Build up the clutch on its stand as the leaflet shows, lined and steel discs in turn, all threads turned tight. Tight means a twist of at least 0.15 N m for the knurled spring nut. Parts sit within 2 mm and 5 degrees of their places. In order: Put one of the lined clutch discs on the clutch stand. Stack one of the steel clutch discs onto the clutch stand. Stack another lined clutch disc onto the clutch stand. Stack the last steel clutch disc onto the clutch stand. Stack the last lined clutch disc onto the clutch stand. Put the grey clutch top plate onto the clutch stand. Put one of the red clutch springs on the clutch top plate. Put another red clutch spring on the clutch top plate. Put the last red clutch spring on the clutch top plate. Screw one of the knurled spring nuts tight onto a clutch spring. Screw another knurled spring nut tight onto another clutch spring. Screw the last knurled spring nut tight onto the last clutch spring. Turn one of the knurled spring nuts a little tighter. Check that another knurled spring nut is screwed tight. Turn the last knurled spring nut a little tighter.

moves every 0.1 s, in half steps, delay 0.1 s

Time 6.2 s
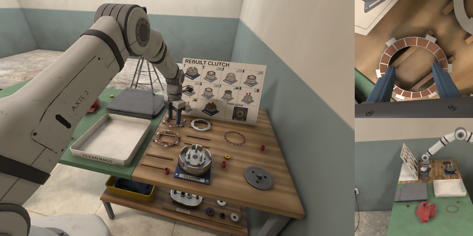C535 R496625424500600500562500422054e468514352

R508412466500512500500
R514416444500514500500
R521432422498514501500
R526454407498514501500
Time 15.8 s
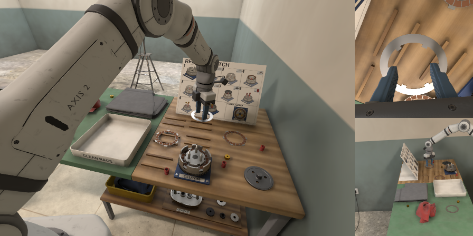C535 R526604404501600500537500407047e480500336

R479490402498506501500
R478498400498506501500
R478500398500506500500
R478502398500506500500
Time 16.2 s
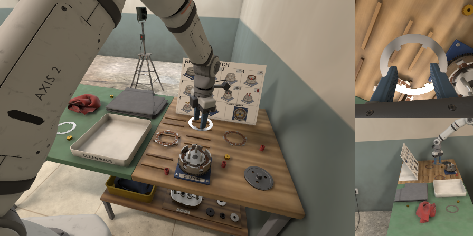C535 R521601383500600500534500406047e477486324

R479504402
R481506408498504501500
R483508416498506501500
R487510436
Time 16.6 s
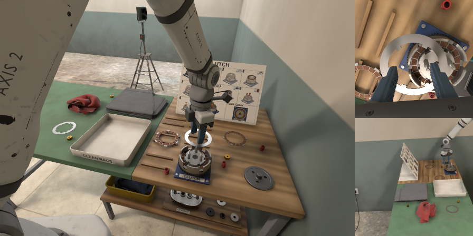C535 R516601362500600501530500405047e474477313

R492510461
R496508484
hold
R500502500
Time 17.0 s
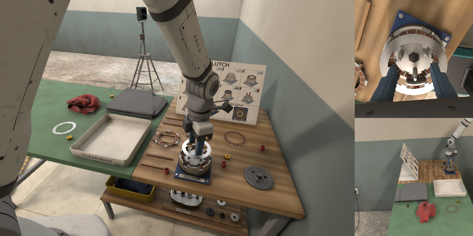C535 R514603352500600500529500404047e473474308

hold
R500504500
R500522500
R500540500
R500546500
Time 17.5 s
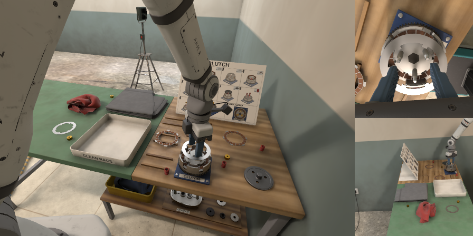C535 R514605352500600500529500404047e474475309

R500540500
R500530500
R500524500
R500514500
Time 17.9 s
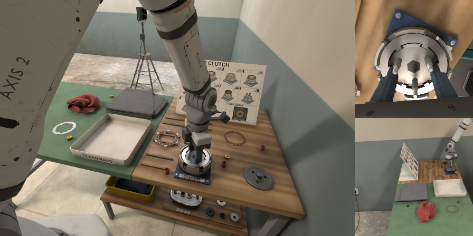C535 R514613352500600500529500404047e478479313

hold
hold
R499508498500500500496
hold
hold
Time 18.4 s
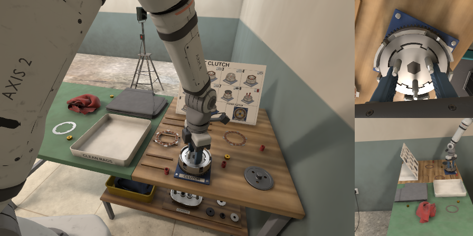C535 R514613352500600500529500404046e478479314

hold
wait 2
R500490500
R500472500
R500452500
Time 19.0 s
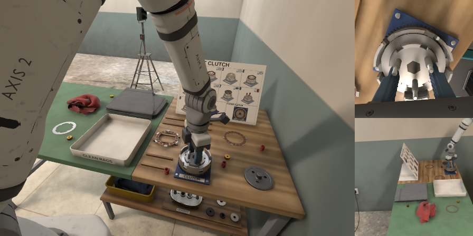C535 R514613352500600500529500404043e478479313

R497444502500504500500
R486452519500508500500
R472464541500510500500
R459478562500512500500
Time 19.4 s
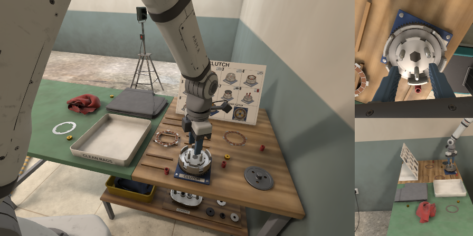C535 R513602354500600500526500403043e472474309

R449488577501514502500
R445498581501516502500
R445504581500516500500
R446512580500516500500
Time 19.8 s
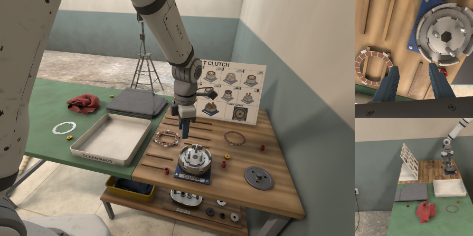C535 R503598369500600500516500401043e467474315

R449522577501516502500
R455540566503516501500
R463558553502514499500
R475570537500512500500
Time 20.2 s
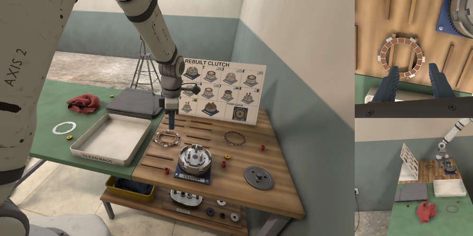C535 R492603385500600500504500400043e463480325

R485574522501512502500
R494560510503508501500
R499540503502504499500
R500520500
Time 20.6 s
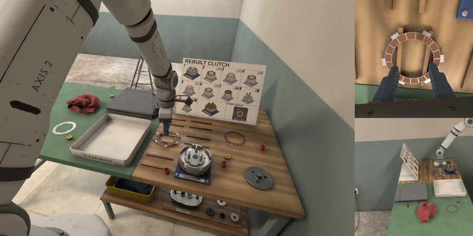C535 R488617390500600500495500400043e464489335

hold
hold
hold
hold
R500514500
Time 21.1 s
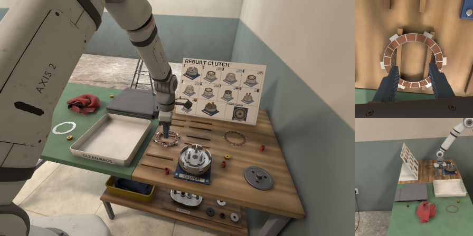C535 R488619390500600500495500400043e464490336

R500524500
R501528502500502500500
R501526502
R500522500
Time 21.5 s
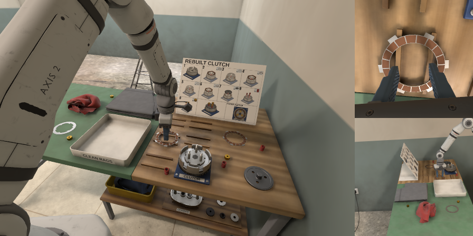C535 R488623391500600500494500400043e465492338

R500516500
R500510500
hold
hold
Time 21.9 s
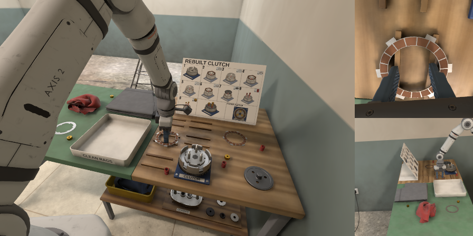C535 R489626391500600500494500400043e466494339

R500506500500500500513
hold
hold
R499506498
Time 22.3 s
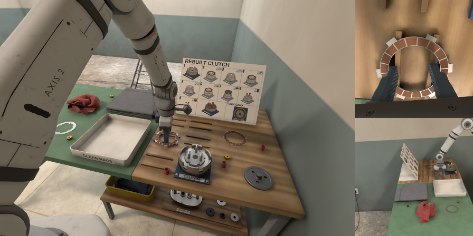C535 R489626391500600500494500400051e466494339

hold
hold
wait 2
R500484496500498500500
R501460493500494500500
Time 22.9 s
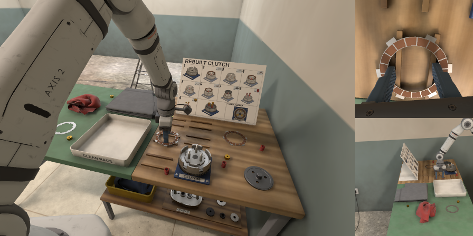C535 R489626391500600500494500400054e466494339

R508430489500490500500
R515414478500486500500
R524416466500484500500
R535432451498484501500
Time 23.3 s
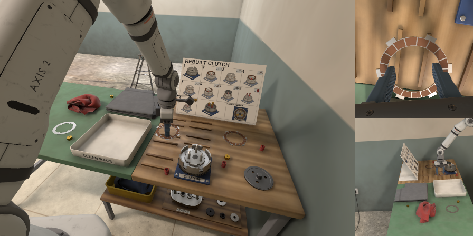C535 R490612389500600500501500400054e464486331

R545456436498484501500
R554474424500484500500
R561488416500482500500
R563498412499482498500
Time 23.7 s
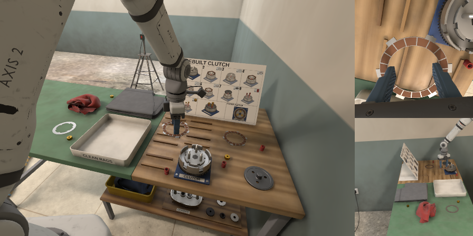C535 R499601376500600500513500401054e466477319

R561506413499482498500
R556508420499484498500
R542510440498488501500
R525512463
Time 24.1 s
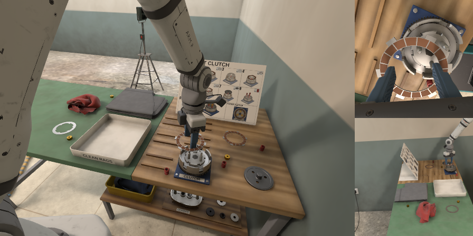C535 R512601357500600501526501403054e471474310

R511510483
R504504495499500498500
hold
hold
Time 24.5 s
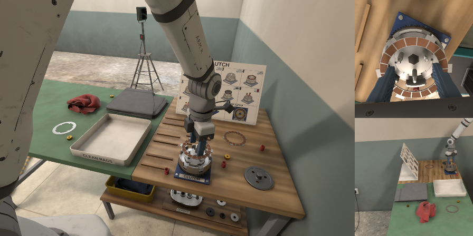C535 R515603352500600500529500404054e474474308

hold
R500514500
R500528500
R500540500
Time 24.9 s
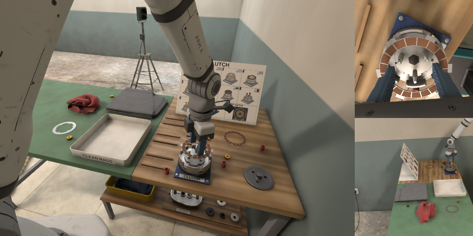C535 R515603352500600500529500404054e474475309

R500542500
R500534500
R500524500
R499518498
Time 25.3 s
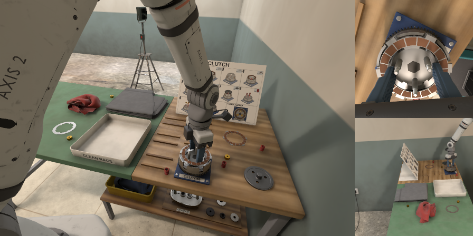C535 R516611352500600500528500404054e478478313

R499518498
R500512500
hold
hold
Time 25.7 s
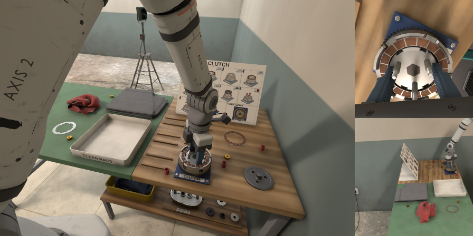C535 R515613352500600500528500404054e479480314

R501508502500500500496
hold
hold
hold
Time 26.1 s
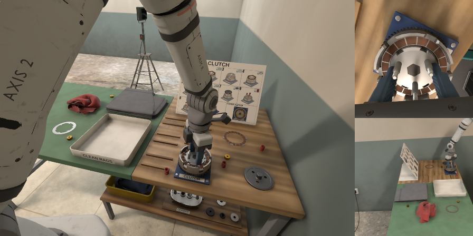C535 R515613352500600500529500404050e479480314

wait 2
R500488500
R500466500
R498448501
R490442503502498499500
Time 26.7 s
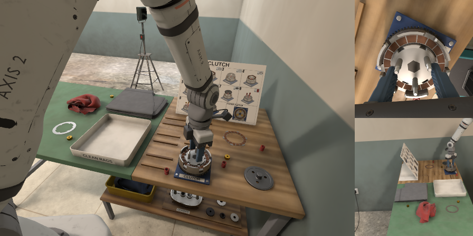C535 R515609352500600500528500404050e477478312

R466454512500494500500
R437470522500492500500
R415482532500490500500
R405490535500488500500
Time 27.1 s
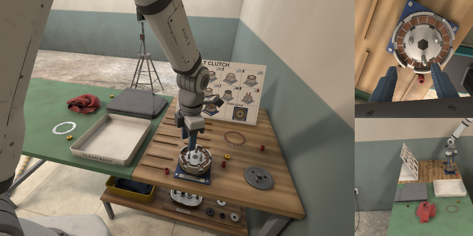C535 R506600356500600500533500405050e469472308

R400496535500488500500
R400500538501490502500
R399502536499490503500
R399502536501488502500
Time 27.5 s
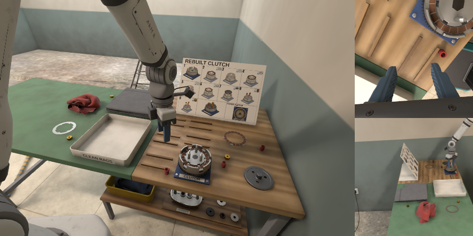C535 R485598364500600500540500408050e458469310

R399502536500488500500
R399502536500490500500
R400502538501490502500
R400502538501488502500
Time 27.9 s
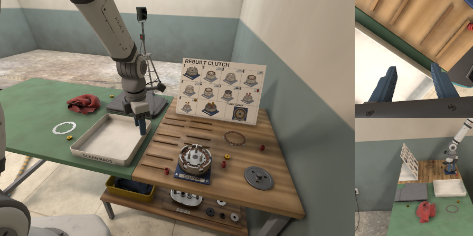C535 R463598371501600500548499412050e448469313

R399502536501488502500
R399502536501488502500
R401504537499490503500
R401504537498490501500
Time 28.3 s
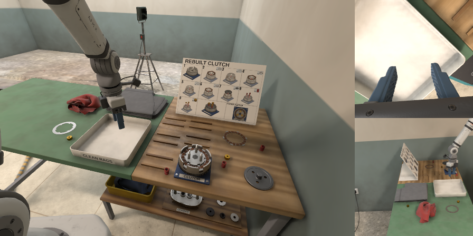C535 R441598379501600500555500417050e439470317

R400502538500488500500
R399502536501488502500
R399502536501488502500
R400502538501490502500
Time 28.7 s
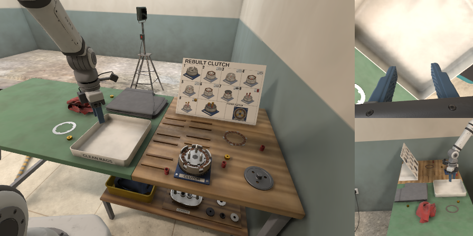C535 R420598387500600500562499421050e429473322

R400502538501490502500
R400502535501488502500
R400502535500488500500
R399506536500490500500
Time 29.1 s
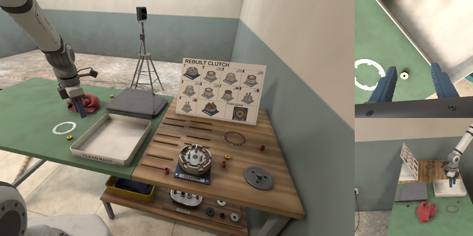C535 R398598395500600500568500427050e419478327

R400514535501490502500
R405524535501488502500
R413542533501488502500
R422560528500490500500
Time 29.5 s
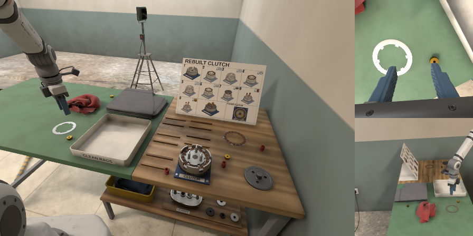C535 R377602402500600500574500433050e408486333

R441576521500490500500
R462582514501492502500
R483568507501496502500
R494544501
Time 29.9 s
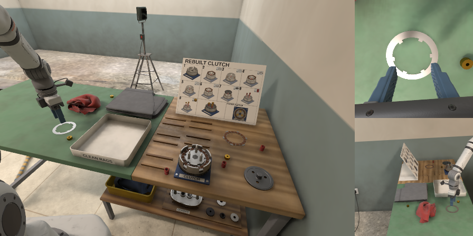C535 R366617407500600500578499438050e398500341

R500520500
R502508499
hold
hold
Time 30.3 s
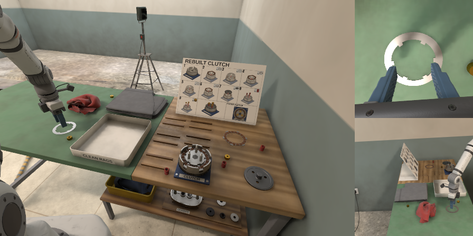C535 R366621407500600500578500438050e397503343

R500508500500500500488
R499516498
R499520498
R499518498
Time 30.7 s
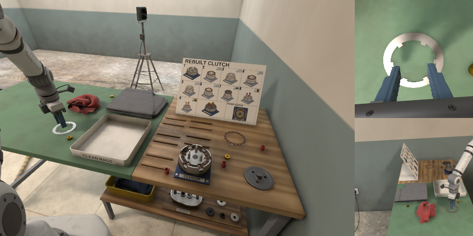C535 R366623406500600500578500438038e397504344

R500518500
R500520500
R500520500
R500516500
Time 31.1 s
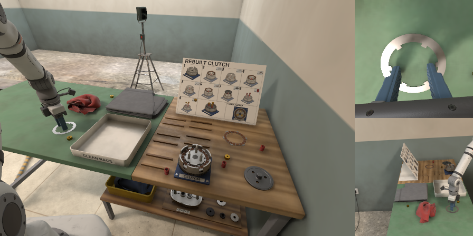C535 R366627406500600500578500438038e396506345

R500510500
hold
hold
R499506498500500500513
hold
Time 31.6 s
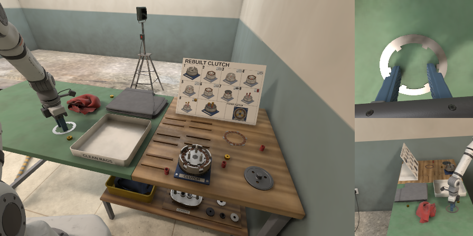C535 R366628406500600500578500438038e396507345

hold
hold
hold
R502506499
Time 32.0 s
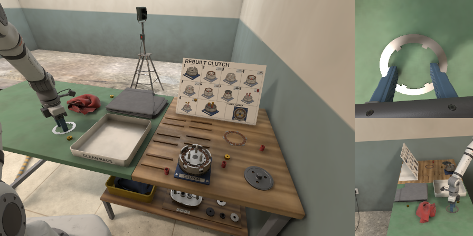C535 R365628407500600500578500438047e396507345

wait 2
R503486498
R505460497500502500500
R515428494501508502500
R528410489501510502500
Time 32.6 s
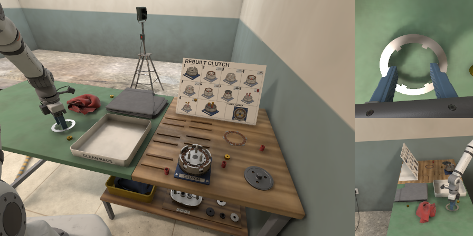C535 R366622406500600500577500437047e397504344

R551412481500512500500
R570426474499512498500
R587446467499512498500
R598466466500512500500
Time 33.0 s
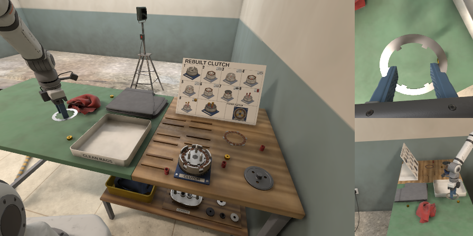C535 R378604402500600500572500430047e405490336

R603484463500512500500
R605496462500510500500
R605500462499510498500
R605502462499512498500
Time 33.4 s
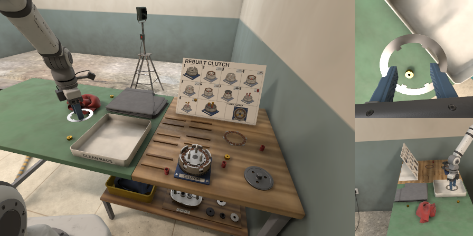C535 R400601394500600500566501425047e417480329

R604502460499512498500
R604502460500512500500
R605502462500512500500
R605502462499512498500
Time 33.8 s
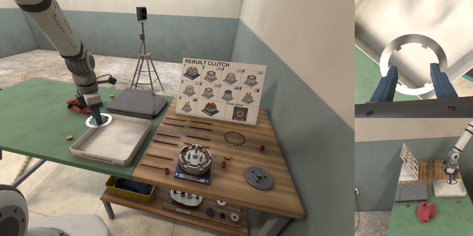C535 R423601385499600501558501419047e428474324

R605502462499512498500
R605502462499512498500
R605500462499510498500
R605502462500510500500
